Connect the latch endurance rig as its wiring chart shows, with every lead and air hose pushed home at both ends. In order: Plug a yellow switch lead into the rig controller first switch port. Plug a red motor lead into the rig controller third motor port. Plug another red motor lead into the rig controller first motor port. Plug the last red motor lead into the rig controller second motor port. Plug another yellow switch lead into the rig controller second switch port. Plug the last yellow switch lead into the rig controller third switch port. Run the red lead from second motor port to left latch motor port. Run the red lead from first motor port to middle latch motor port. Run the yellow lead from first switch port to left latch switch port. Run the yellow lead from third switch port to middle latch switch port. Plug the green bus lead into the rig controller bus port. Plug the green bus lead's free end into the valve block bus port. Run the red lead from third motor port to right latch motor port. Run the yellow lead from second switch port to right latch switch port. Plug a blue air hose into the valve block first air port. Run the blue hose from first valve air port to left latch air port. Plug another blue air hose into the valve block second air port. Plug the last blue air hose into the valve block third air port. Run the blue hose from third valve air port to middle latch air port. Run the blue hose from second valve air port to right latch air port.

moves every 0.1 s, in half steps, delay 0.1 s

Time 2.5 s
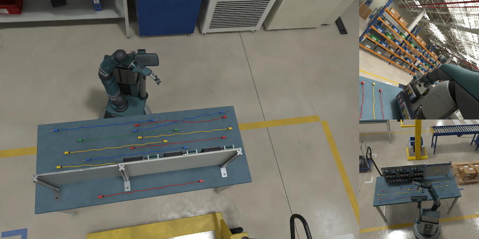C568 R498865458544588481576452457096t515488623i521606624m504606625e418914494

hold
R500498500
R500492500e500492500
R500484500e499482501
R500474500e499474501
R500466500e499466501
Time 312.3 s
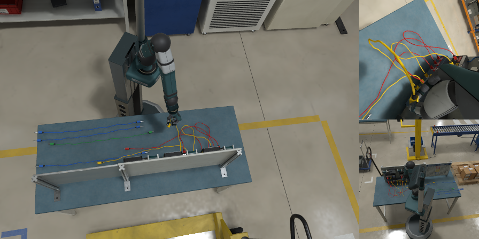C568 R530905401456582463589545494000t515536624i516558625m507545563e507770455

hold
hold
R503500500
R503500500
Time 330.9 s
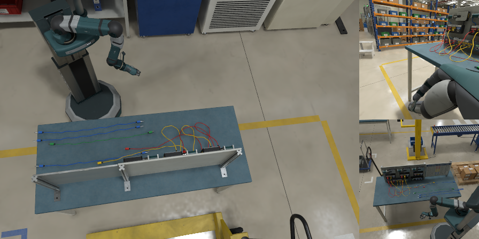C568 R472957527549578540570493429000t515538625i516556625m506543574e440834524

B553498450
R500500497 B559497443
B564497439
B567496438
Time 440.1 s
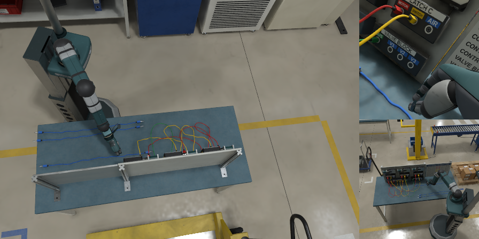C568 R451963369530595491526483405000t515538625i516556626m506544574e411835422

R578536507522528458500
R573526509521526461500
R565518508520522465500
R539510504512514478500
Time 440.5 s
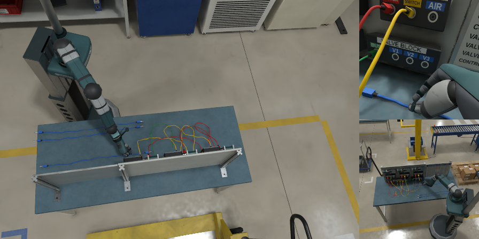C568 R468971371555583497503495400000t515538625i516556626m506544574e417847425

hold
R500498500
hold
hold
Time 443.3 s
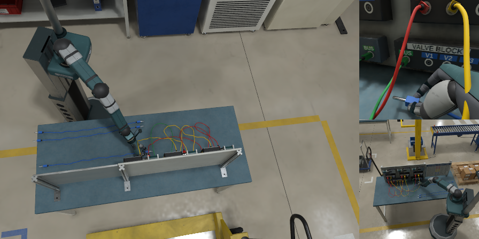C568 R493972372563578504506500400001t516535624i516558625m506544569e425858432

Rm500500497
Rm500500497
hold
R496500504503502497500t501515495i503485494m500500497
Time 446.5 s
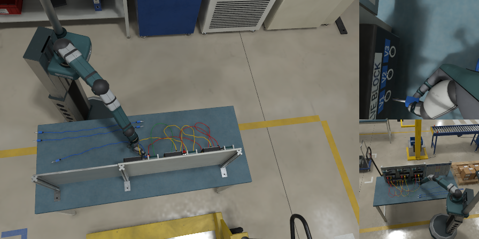C568 R491963364578538450458590503001t516535624i516558625m506545563e426848432

Rt503516494i502485494m500500499
Ri503484494
hold
hold
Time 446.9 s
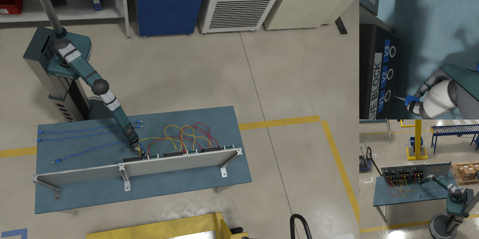C568 R491963364578538450458591503001t518536624i516558626m506545562e426848432

hold
Rt500515495m500500501
hold
hold
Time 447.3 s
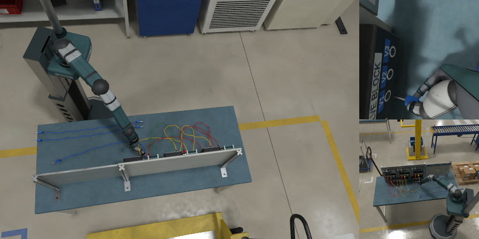C568 R491963364578538450458591503002t518535624i516558626m506545562e426848432

R502502493491502490500
R505506485485504481500
R504506483488504487500t501518494i503481493
R502500485t501516494i503483493
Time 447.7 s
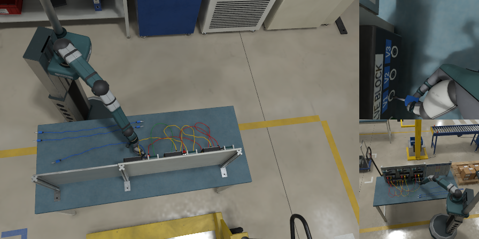C568 R491964362580529447465594498002t518535624i516558626m506545563e426851432

R500498489
Rt500515495
R500500500
hold
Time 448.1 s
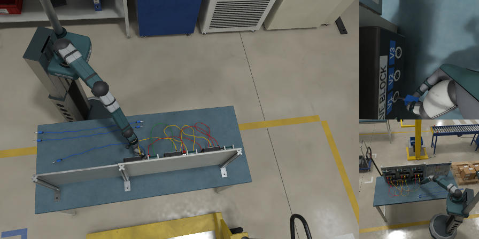C568 R492963360580527446466594497002t518535624i517558626m506545563e425852432

hold
hold
hold
hold
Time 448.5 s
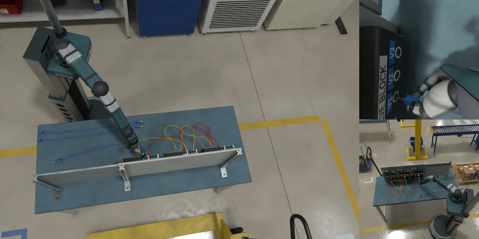C568 R492963360580527446466594497002t518535624i517558626m506545563e425852432

hold
hold
R502498493501500501500
R503498486503500506500
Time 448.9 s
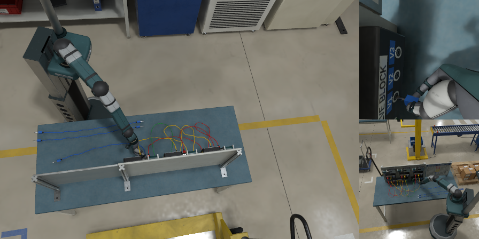C568 R492963360580527446465594497002t518535624i517558625m506545563e425852432

R502496482504500507500
R502494482505500506500t501518494i502482493
R504494483t503521492i503478491
R503496489501500501500t503525490i503475489
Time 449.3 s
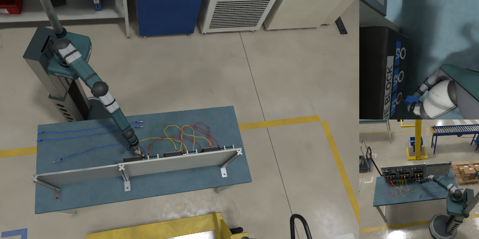C568 R492963358578533447461592500002t517535624i517558626m506545563e424853431

Rt504528488i506472487
Rt505531485i507469484
Rt505533483i507466481
hold
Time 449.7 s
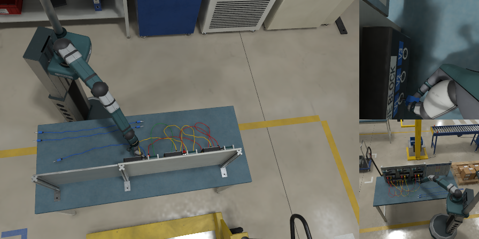C568 R492963357578533447461592500001t516536624i516558625m506545563e424854431

hold
hold
R501500499
R501500501t503523490i505475488
Rt501508497i501491497
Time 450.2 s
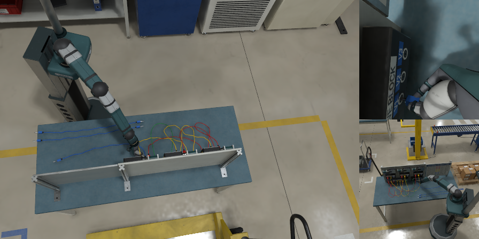C568 R492963357578533447461592500001t517536624i516558626m506545563e424854431

Rt500499500i500501500
Rt500497500i500503500
Rt500496500i500505500
Rt499490500i499509499m500498503
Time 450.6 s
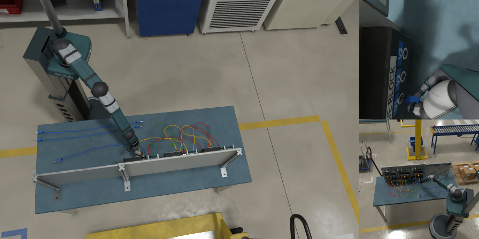C568 R492963357578533447461592500004t517534624i516561626m506545563e424854431

Rt499492500i499509499m500499504
Ri500505500m500499507
Ri500501500m500500506
R498506507498504491500i500499500m500500503
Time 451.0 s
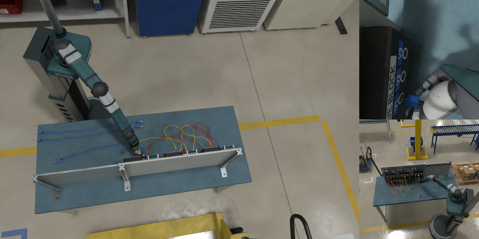C568 R492963357578533447461592500016t516525624i515570625m507544567e424854431

R497512514494508484500m500500502
R496512520491510478500i500499500m500500502
R496508520491510476500t500504500i500496500m500500504
R498500513495508483500
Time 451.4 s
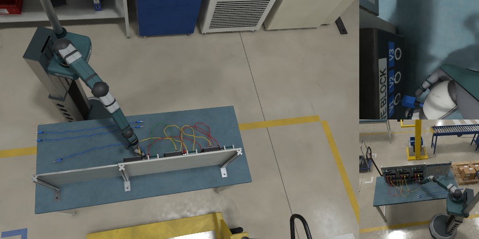C568 R492964359578523443470595498016t516525624i515569625m507543571e425854432

R500494506i500496500
Rt499503500i500496500
Ri500496500
Rt499503500i500496500
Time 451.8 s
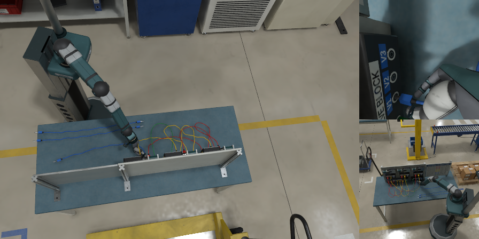C568 R492963361578516439477597497010t516529624i515565625m507544574e425854432

Rt500503500i500496500
Rt500503500i500496500
Rt500503500i500496500
Rt500503500i500495500
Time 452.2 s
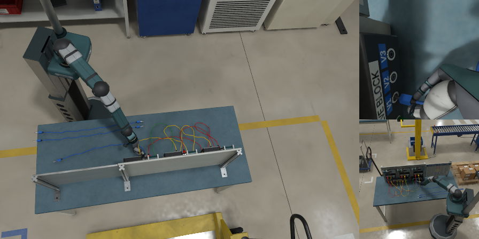C568 R492963361578516439477597497004t515532624i516560625m507544574e425854432

Rt500503500i501495500
Rt500499501i500499500
Rt501503499i501495498m500500499
R501498499t501509497i502490496m500500497
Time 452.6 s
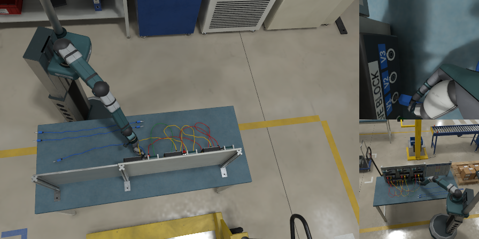C568 R491963361578516439477597497000t515535624i516556626m507544574e425854432

Rt501507497i502492497
Rt500508498i501492497m500500497
R500498497i501491497m500500497
R500496489506502503500m500500497
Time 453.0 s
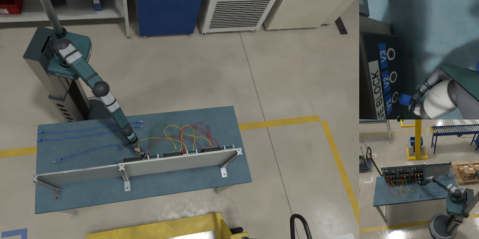C568 R492963361578516439477597497000t516536624i517555625m507544571e425854432

R502494479510504507500t501509497i502490496m500500497
R504492469508504506500t502511496i502487495m500500497
R506494465503502503500t503513496i503485495m500500497
R507494469t504511496i503486495m500500497
